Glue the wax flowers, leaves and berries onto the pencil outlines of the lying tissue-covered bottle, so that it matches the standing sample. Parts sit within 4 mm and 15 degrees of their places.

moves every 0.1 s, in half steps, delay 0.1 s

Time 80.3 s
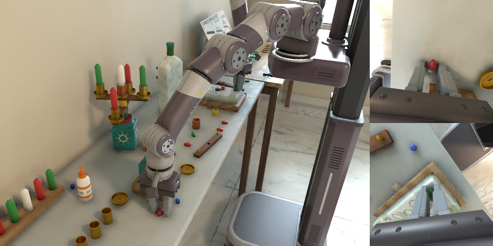C529 R564648598500600500562500422022e556521600 L490664418500600500405500531028e529561453

hold
L502498500500500502494
hold
hold
Re498500498 Le494494496
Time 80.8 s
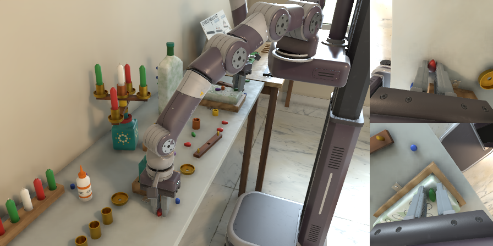C529 R564648599500600500562500422023e556521600 L490664418500600500405500531017e530561453

R502490500 L502490500
R502470500 L502470502
R500462506 L500454492
R498472516500504500500 L495452472500498498500
R497482526500508500500 L501452472
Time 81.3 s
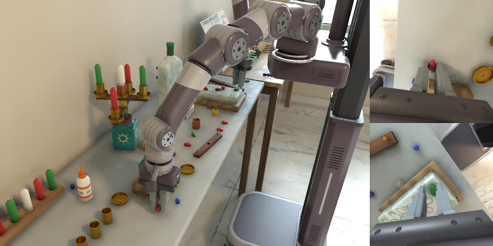C529 R564642600500600500562500421023e558515601 L489656415500600500405500531017e529554451

R493488532500510500500e508492514 L522444499500498500500e504428490
R491490536500512500500 L543440531
R491492542500514500500 L556452560500496500500
R489494548500516500500 L558470578
R485494552500520500500 L552478583502498498500
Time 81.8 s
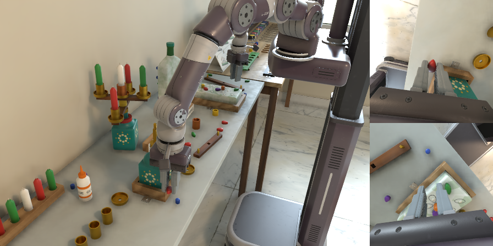C529 R561639610500600500551500414023e561512610 L499644425499600499404500528017e531530453

R486496554500522500500 L552482585502496498500
R484496556500522502500 L555484592
R484496560500522502500 L557486602502496500500
R484498562500522500500e515502536 L557486608
R484500562500524500500e523508531 L557488612502496498500e503480528
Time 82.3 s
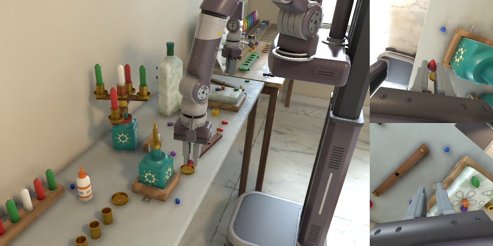C529 R556639626500600500532500405023e564512622 L513639450499600500403499525017e532516464

R484498564500524502500 L557490616502496498500
R484498564500522500500 L553490617500496500500
R484502562500522500500 L551490617
R484504562502524500500 L549492619502496498500
R484504562502524500500 L545492619
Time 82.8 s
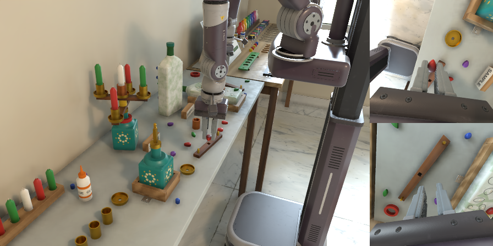C529 R550640643500600500510500401023e568516631 L527637482500600499402500522017e530510483

R484506562500524500500 L545494619502496500500
R484506562500524502500 L543496621502496500500
R484508562502522502500 L539496621502496500500
R484512560502522500500 L537498621504496500500
R484514558502524500500 L535498621e528500629
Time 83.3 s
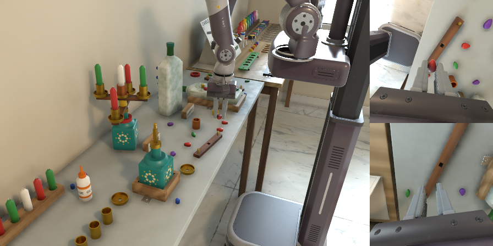C529 R545642660500600500488500401023e569523639 L537636514500600499402500518017e530509516

R486514554500524502500 L529498621504496500500e542498625
R485514550500524502500 L528498623e553498615
R487516546502524500500 L524500623504496498500e557498600
R489516540502522500500 L520500623504496498500
R491514532502518500500 L514500624
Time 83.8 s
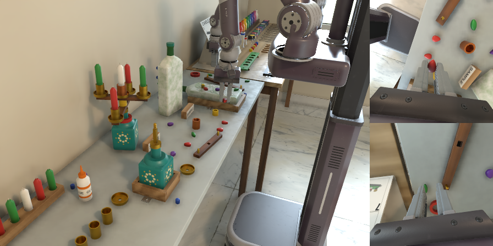C529 R541647674500600499466500406023e570533645 L543635547500600499401500514017e545508547

R491512526502516502500 L508500624502496500500
R495512522500516502500 L501502622
R496510516500512500500 L497504622502496500500
R498504506 L490504624502496500500
L479502621502496500500
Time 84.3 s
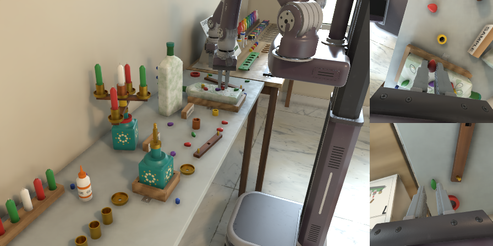C529 R540651680500600499455500411023e570539648 L542636581500600499401500511017e554513562

L467502613
L455504601502498500500
L442506586502496500500
L440506564
L445506538504498502500
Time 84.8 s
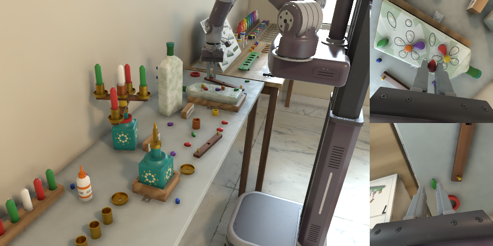C529 R540651680500600500455500411023e570539648 L529638606501600499400501508017e551526569

L458504517502498502500
L480502507
hold
hold
hold
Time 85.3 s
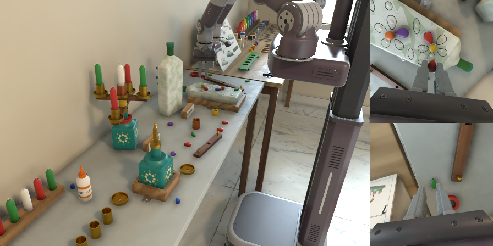C529 R540651680500600500455500411023e570539648 L523639609500600500400500507017e548529569

hold
L500498496
R500496496 L500498494
R500496494 L502498494
R500496496 L502498494
hold
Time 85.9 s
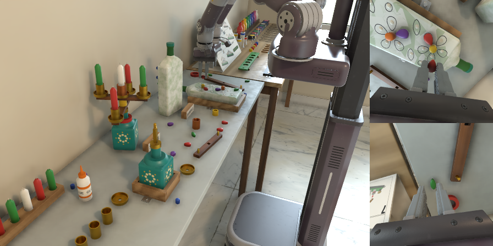C529 R539650680500600500455500411023e569538648 L523639608500600500400500507017e548529569

hold
R500524496502502500500 L500518500
R498548494502504500500 L502536500502498500500
R500550494 L502538498
R502538496 L500530498
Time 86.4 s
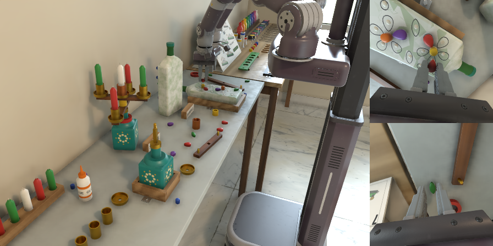C529 R539659679501600500454500411023e569546648 L523645608500600500400500506017e548534569

R502526496500500502500 L502520498
R502514498 L502512498
R502504498 L502504498
hold
hold
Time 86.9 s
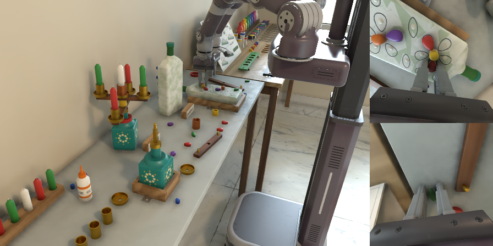C529 R539663679500600500454500411023e569550648 L524648609500600500400500506017e547537570

R500498498500500500486 L500498496500500500510
hold
hold
L502498498
R502486498 L502488498
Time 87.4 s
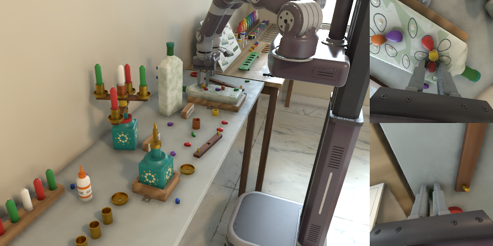C529 R539663679500600500454500411013e569550648 L523648608500600500400500506027e547537570

R502466498500500500496 L502468498
R498460490500502500504 L500456488
R493470476500506500500 L499460468500502500500
R489478464500510500500 L495470448500504500500
R487478456500512500500 L492478434500504500500
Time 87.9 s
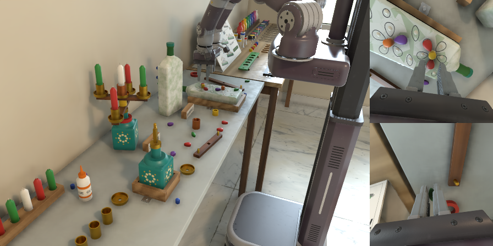C529 R538656676500600500451500413013e568543647 L523640604500600501400500507027e547529568

R484474446500514500500 L492484420498504500500
R482468434500520500500 L489486408498506500500
R482464426498524500500 L485488398500506500500
R484464418498526500500 L483492390500506500500
R488466416498526500500 L483494388498506500500
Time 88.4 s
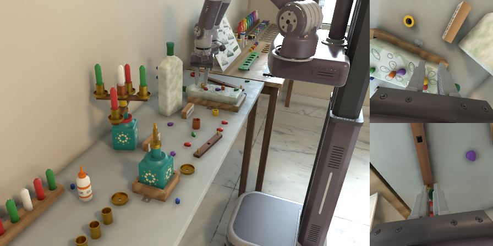C529 R533648657500600501434500425013e562530635 L519636578500600501401500513027e541516554

R494468416498526500500 L483496390498506500500
R498470414498528500500 L481498389498508500500
R503474412498528500500 L479498385498508500500
R507480412498526500500 L477500383498506502500
R509484412498526500500 L475502383498506502500
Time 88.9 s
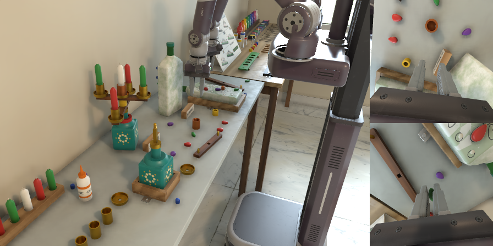C529 R532640634499600501417500444013e560519621 L514636547500600501402500519027e532511537

R511488412498526498500 L473504383498508500500
R509490412498526500500 L473506383498508500500
R508494414498526500500 L471510383498508500500
R506496416498526500500 L469512383498508500500
R504498420500524500500 L467516385498506502500
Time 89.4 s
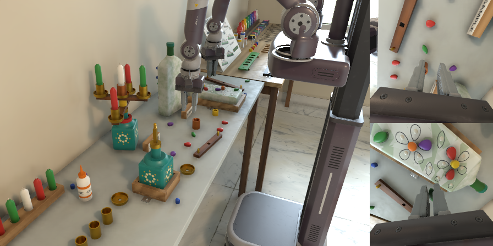C529 R535638611500600500406500467013e558515606 L507638516501600501403500526027e523513513

R502498426500524500500 L463520387498506502500
R500500434498524500500 L463528395498508500500
R500500440498524500500 L461534411498508500500
R499500448498522500500 L466538435498506502500
R499500458498518500500 L475540463498506502500
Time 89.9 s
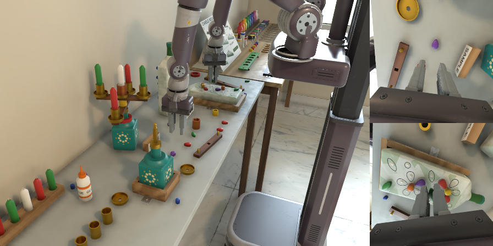C529 R534638593500600501401500488013e557514593 L497647491501600501405500532027e518522494

R501500472498512500500 L483530482
L492514494
R502498500
hold
hold
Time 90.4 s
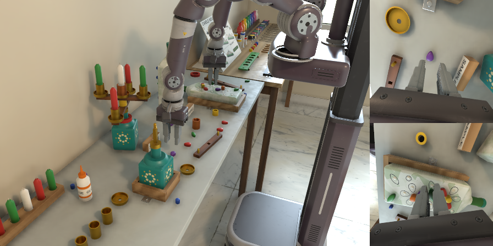C529 R534638590500600500400500494013e557515590 L494651489500600500406500534027e517527492

hold
hold
R504500504 L502496504
hold
hold
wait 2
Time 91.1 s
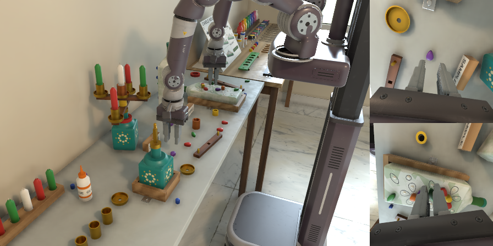C529 R534638590500600500400500494013e556515590 L494651489500600500406500534027e517527492

R502518500 L506524498500498500500
R502538502500496500500 L508548496500494500500
R502538502 L506550498
R502528502500498502500 L504538500
R504520502 L504526500
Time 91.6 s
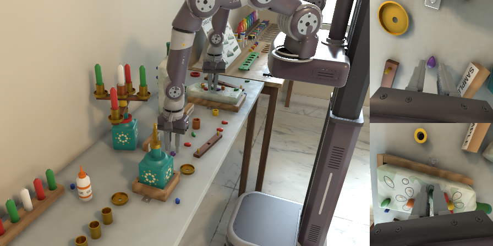C529 R534646590500600500400500492013e554521590 L495661488501600501405500531027e515536491

R504512502 L502514500500498502500
R502504500
hold
L502498502
hold
R502500502500500500510 L502498500498500500486
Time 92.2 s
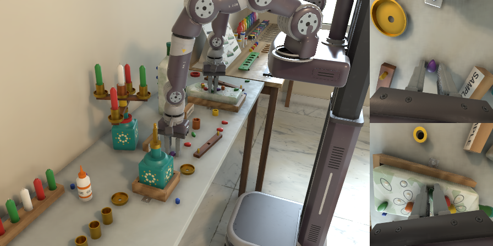C529 R534648590500600500400500492013e553523590 L495663488500600501405500530027e514538491

R502500502500500500505 L502498500
L502498502500500500500
hold
R502496500 L502494500
R502478500 L502478500500500500494
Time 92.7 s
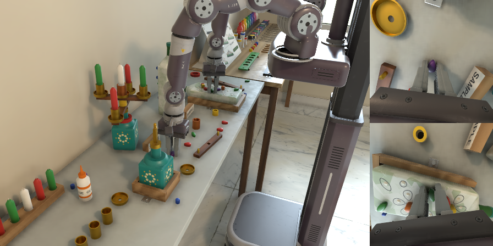C529 R534648590500600500400500492018e553523590 L495663488500600500405500530017e514538492

R504462504 L504458504500502500500
R511464518500502500500 L513442518500510500500
R517474532500504500500 L521434535500520500500
R521482541500504500500 L536438561500530498500
R525490547500506500500 L548448585500538498500
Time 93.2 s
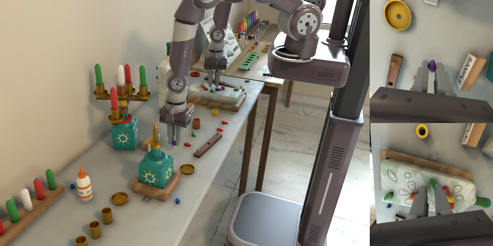C529 R537641595500600500400500493018e557516595 L498650493499600500409499540017e518523498

R529494551500506500500 L555462598500542500500
R530494555500504500500 L559472602500544500500
R532494557500506500500 L561478602502544498500
R536494561502512500500 L559482602502542498500
R542496569502518500500 L559486604500542498500
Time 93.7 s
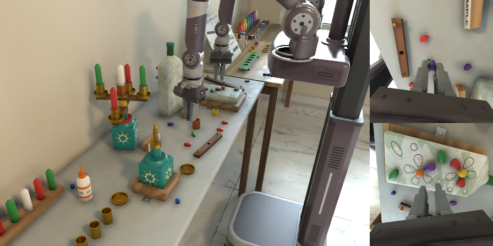C529 R544639609500600500400500499018e560513607 L512641520500600500431500573017e525514520

R546498575500526500500 L559490604500544498500
R552500581500536500500 L559492604500544500500
R556502584500546500500 L559492604500542500500
R560504582500550500500 L559494604500542500500
R562508580502550500500 L559496604502544500500
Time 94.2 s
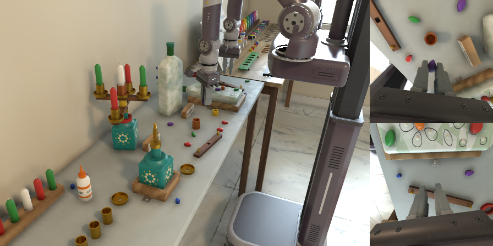C529 R557639630500600500405500531018e570513626 L528639548500600499465501594017e538512544

R564512578502550500500 L559498604502544500500
R568516574500552500500 L559498604502542500500
R566518570500552500500 L559498604502542500500
R566522562502552500500 L559498602502544498500
R563526550502550500500 L555498592500544498500
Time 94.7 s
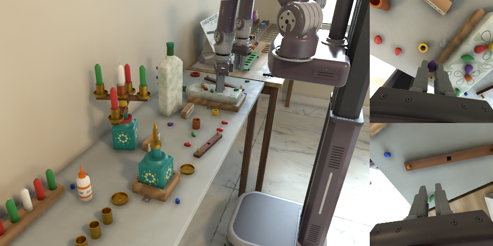C529 R572643649500600499427500568018e580516640 L541638573499600500501500600017e552513558

R555528540502546500500 L546498583502542500500
R545526531502540500500 L538500565502534500500
R533520521500532500500 L527500547502526498500
R518510509500520500500 L515500526502516498500
Re512508490 Le508510492
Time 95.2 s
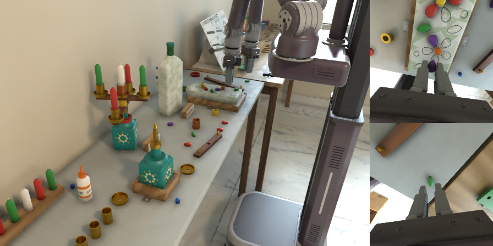C529 R586650661500600499461500592018e591523652 L552638595500600500536500593017e563517568

Re508506486 L502498496
Re506504488
Re506504488
R502500498
Re506504488
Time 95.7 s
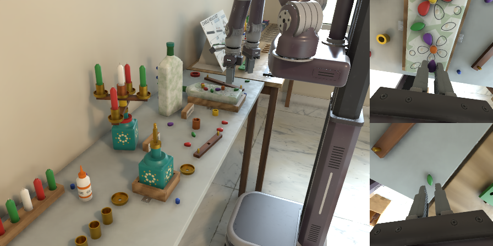C529 R586650661500600500462500593018e591523651 L553638595500600500537500593017e564518566

hold
Re504502488 L500500496e500500502
L500500496
hold
hold
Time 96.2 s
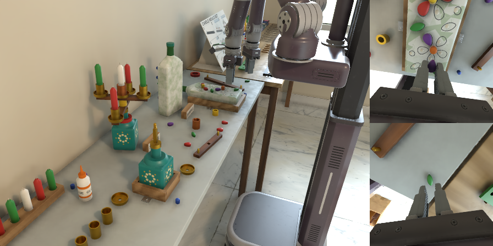C529 R586650661500600500462500593018e592524650 L552639595500600500537500593017e564518566

hold
R498524496502498500505 L502518496
R496548494 L502536496
R498548494 L500538498
R500538496 L500530498
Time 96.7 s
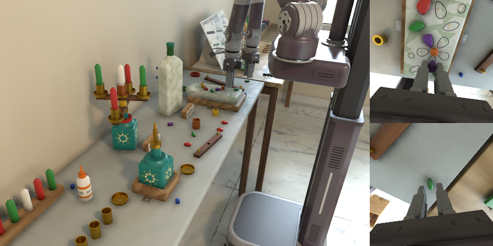C529 R586658660500600500461500592023e590531652 L552645595500600500537500593017e563523568

R500526496500498500500 L502520496
R500514496 L502510498
Re517514469 L500504498
R502500498 L500500498
hold
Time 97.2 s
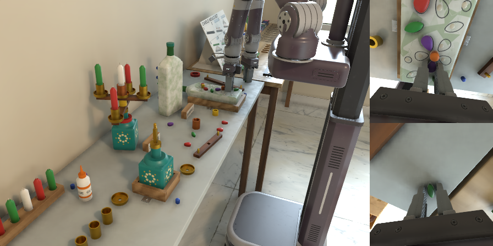C529 R585662660500600500461500592023e589535652 L553648594500600500537500593017e562526569

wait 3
R500496496
hold
R500498496
Re515508470
Re517506469
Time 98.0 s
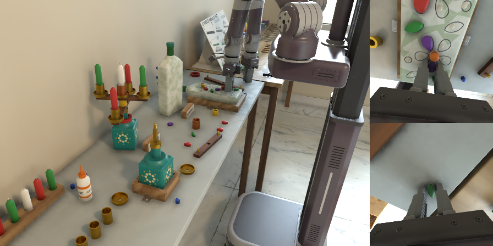C529 R585662660500600500461500592023e589536652 L552648594500600500537500593017e562526569

hold
R500498498500500500486 L500500498500502500510
L500500498500502500505
hold
hold
R502486498 L502486498
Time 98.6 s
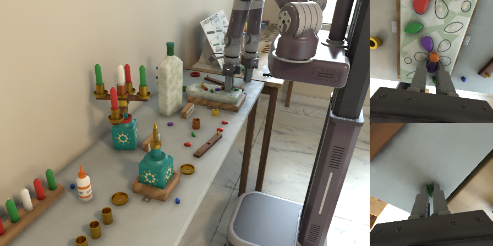C529 R585663660500600500461500592013e589536652 L552648595500600500538500593022e562526569

R502468498500500500495 L502468496
R496458484500494500504 L496460486500494500500
R487458460500484500500 L481466473500484500500
R476460439500472500500 L471478459500476500500
R470456425500460500500 L465486451500474500500
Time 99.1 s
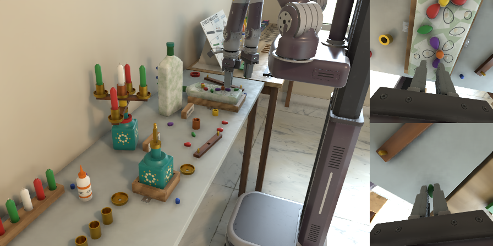C529 R583653652500600500450500587013e586526646 L549640590500600500528500596022e560519565

R468454419500454500500 L460492443500468500500
R468454417500452500500 L454494435500458500500
R469456413498452500500 L444494426498450502500
R467460413498452498500 L434496414498442502500
R465464411498452500500 L425498406500442500500
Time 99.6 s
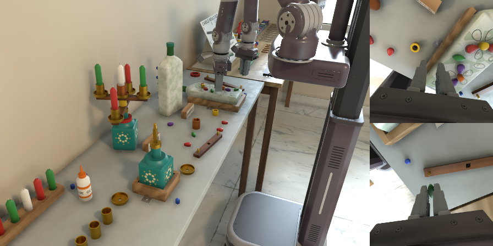C529 R574641630500600501418500557013e577514627 L535639571500600500486500599022e548515554

R465470409498452500500 L421502402500450500500
R465476409500452500500 L417504404498466502500
R467484407500452500500 L413508408498484502500
R465490407498452500500 L408514417
R463496407498452500500 L402522425
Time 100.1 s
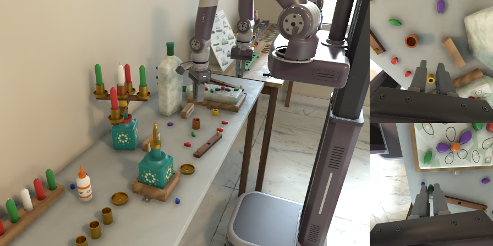C529 R565636605500600501401500515013e569508604 L512641546501600501460500592022e531517536

R463500411498452500500 L400528445
R468504419498452500500 L409532467
R474508435500456500500 L424530488
R481510453500462500500 L440526504
R489510470500476500500 L462518509
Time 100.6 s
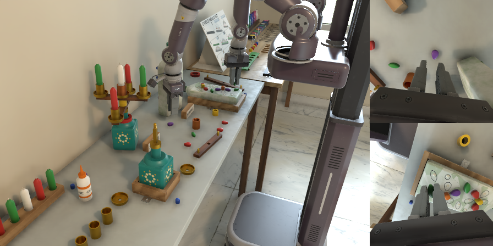C529 R557637586501600500404501473013e566511587 L489649538501600500460500592022e520530528

R496504488500490502500 L484508506
R500500498 L498500504
hold
hold
hold
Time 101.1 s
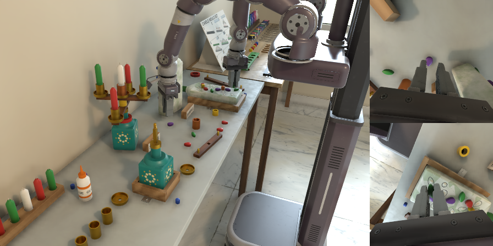C529 R556638585500600500405500469013e565511585 L487651539500600500460500592022e519532528

hold
R502500502 L502498502
hold
R502498502
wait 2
R502518500500496500500 L502524496500502500505
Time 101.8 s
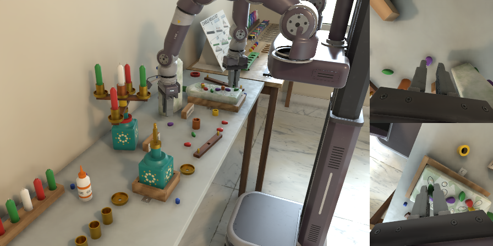C529 R556638585500600500405500469013e565511586 L487651539500600500460500592022e519532528

R502538498500494500500 L504548492500504500500
R502540500500496500500 L502550494500504500500
R502530500 L502540496
R504520500 L504526498
R504512500 L504514500
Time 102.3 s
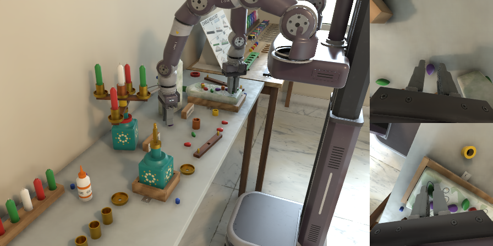C529 R556647585500600500406500466013e561520585 L487662538501600500463500593027e517542528

L502506500
hold
hold
hold
R502502500500498500514 L502496502500500500486
hold
